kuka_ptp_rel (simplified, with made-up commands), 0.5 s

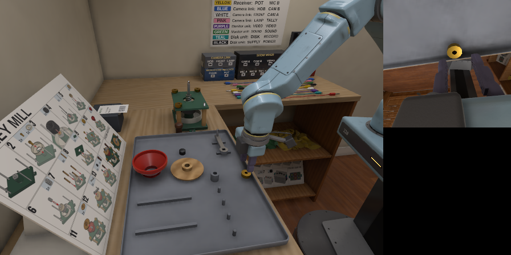R joints -25 50 -2 88 -10 49 -7, 590 234 55, 0 0 -100, 28 -96 0, 37. Torso joints 581. Camera 710 713 451, 8 -86 -50, -100 -9 0

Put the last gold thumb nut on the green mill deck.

PTP_REL {A1 -0.43, A2 0.37, A3 0.10, A4 0.04, A5 -0.14, A6 -0.41, A7 0.09}
